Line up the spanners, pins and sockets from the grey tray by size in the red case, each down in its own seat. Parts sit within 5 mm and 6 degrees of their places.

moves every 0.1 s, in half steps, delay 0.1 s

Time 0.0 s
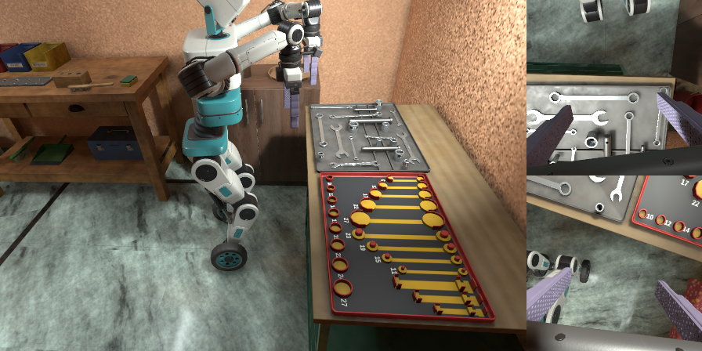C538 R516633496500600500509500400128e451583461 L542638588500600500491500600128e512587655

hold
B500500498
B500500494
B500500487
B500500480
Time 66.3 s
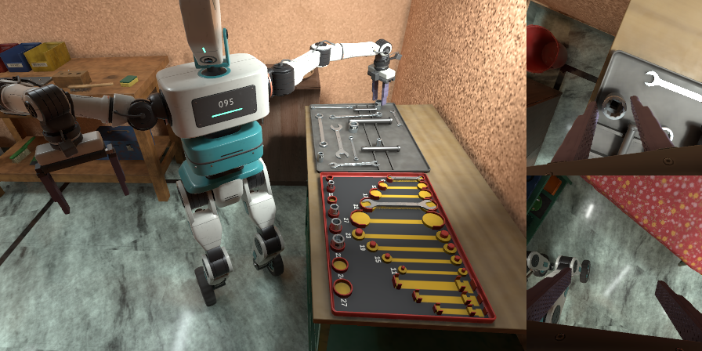C538 R389633400500600500410500457128e334583448 L632686618513599506544500410050e552615591

L500514500
L500508500500500500460
L500504500500500500460
L500500500500500500460
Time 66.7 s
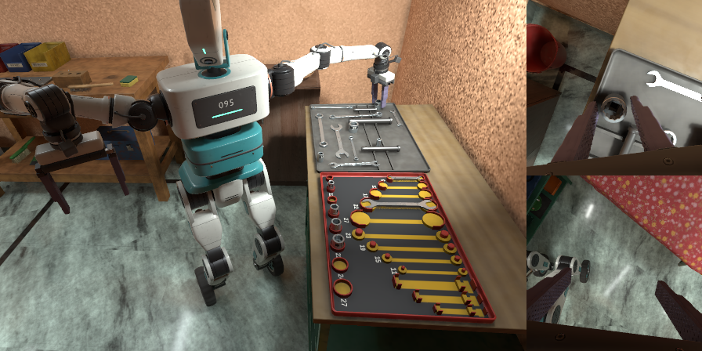C538 R389633400500600500410500457128e334583448 L632689618513599506544500410050e552617591

hold
L500500500500500500460
L502500499500500500490
L500498500500500500490
L500490500500500500490
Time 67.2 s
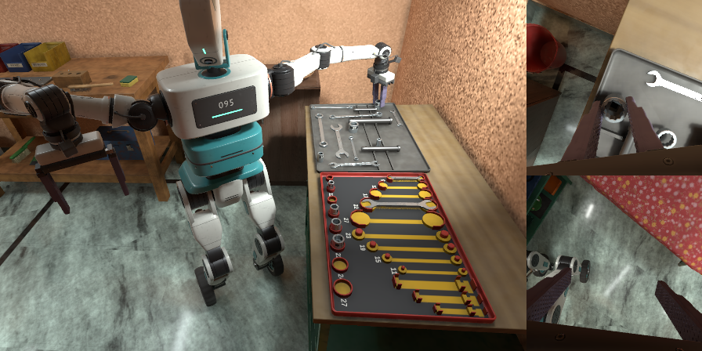C538 R389633400500600500410500457128e334583448 L632689618513599506544500410036e552617590

L500476500
L500454500
L498440495
L488442473500502500500
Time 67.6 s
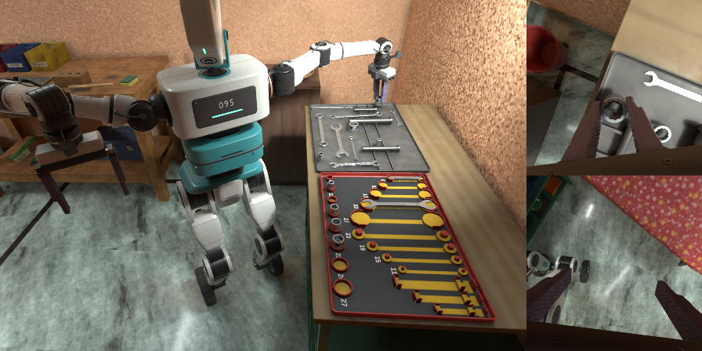C538 R389633400500600500410500457128e334583448 L632682618513599506544500410036e552615591

L478454446500504500500
L468470418500508500500e455492527
L458486396498508501500
L454494387498508501500
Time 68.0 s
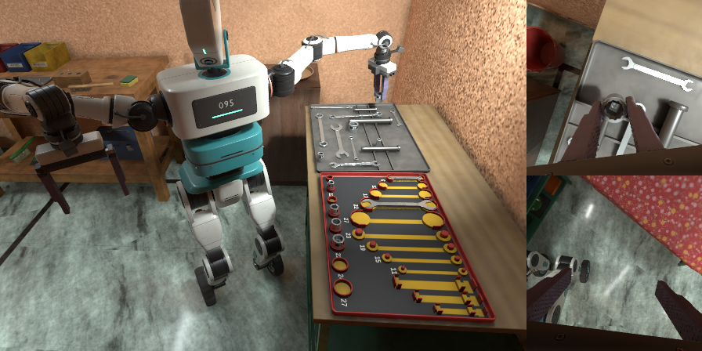C538 R389633400500600500410500457128e334583448 L627674604513599506541500409036e545610595

L453498385498510501500
L453500385498510501500e482504508
L453500385499508503500
L455500384498508501500
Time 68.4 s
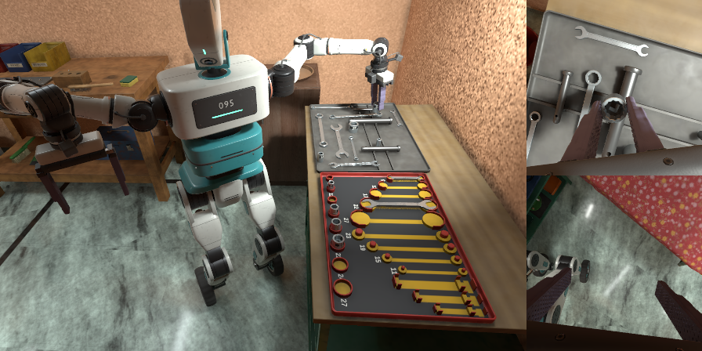C538 R389633400500600500410500457128e334583448 L617673579514599506535501406036e537609598

L453500385498510501500
L453500385496510502500e520500491
L452500383497510503500e533504485
L454500382498510501500e540506482
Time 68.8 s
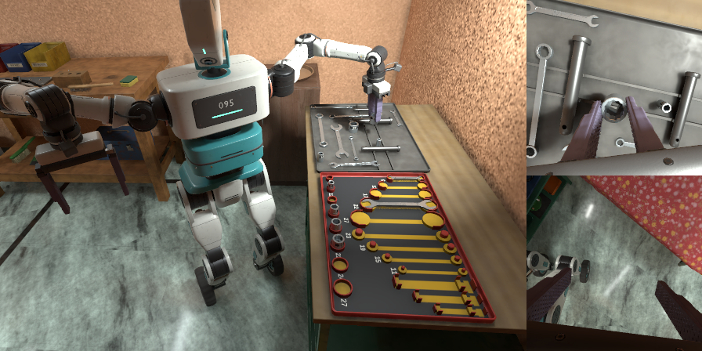C538 R389633400500600500410500457128e334583448 L609673557514599505529501404036e538608598

L455500384500508500500
L456498386498508501500
L454500387498510501500
L454500387498510501500e574508445
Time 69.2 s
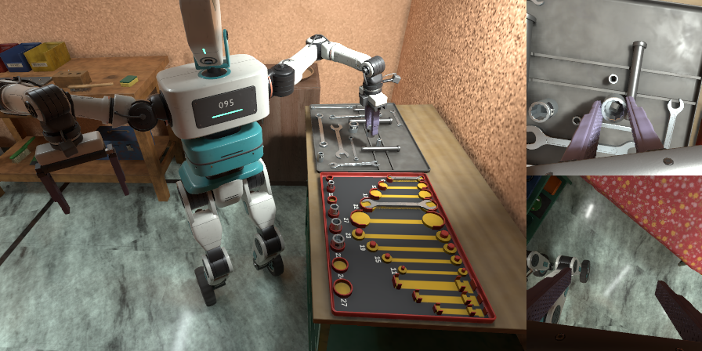C538 R389633400500600500410500457128e334583448 L598673529514599504522500402036e549608593

L453498385498510501500e579514436
L456498386498508501500
L454500387500508500500
L454500387500510500500
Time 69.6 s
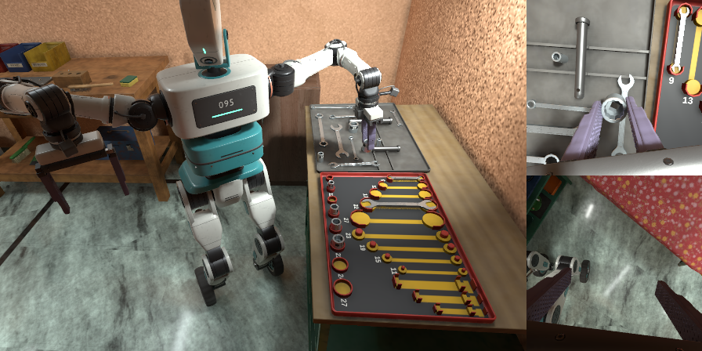C538 R389633400500600500410500457128e334583448 L588673504514599503515500401036e566610579

L454498387498510501500
L454498387498508501500
L454498387498508501500
L453500385498510501500
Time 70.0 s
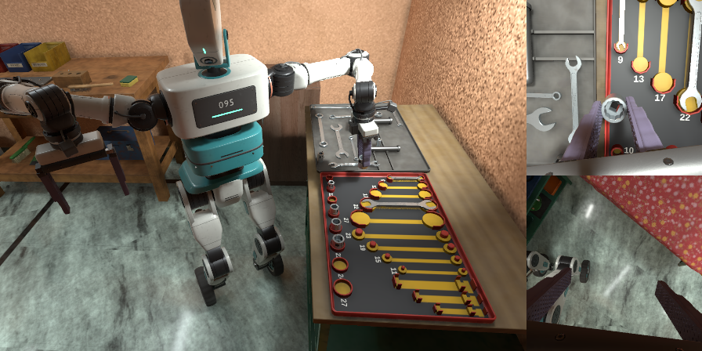C538 R389633400500600500410500457128e334583448 L578673479514599502508501400036e582612555

L453500385498510501500
L454498387500510500500
L454498387499510498500e498502372
L453498385497510499500
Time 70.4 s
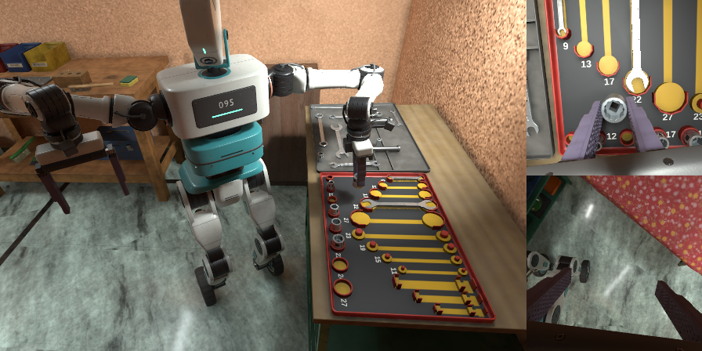C538 R389633400500600500410500457128e334583448 L568674454513599501501501400036e587616526

L453496385497510499500
L454498387498510501500
L454498387498510501500
L456498386497508499500
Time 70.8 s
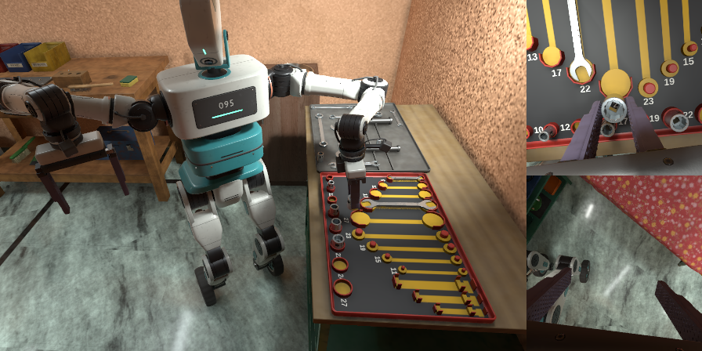C538 R389633400500600500410500457128e334583448 L559674429513599500494501400036e583616499

L456500386497508499500
L454502387498510501500
L455506389497510499500
L459516398497510499500
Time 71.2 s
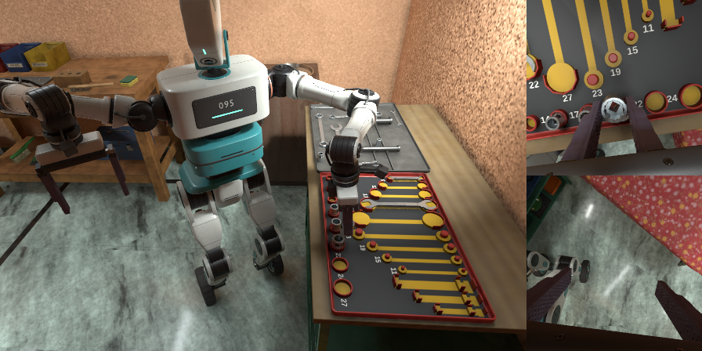C538 R389633400500600500410500457128e334583448 L550674407513599500488501401036e569616476

L468528414497508499500
L483536446
L494536476
L501522493
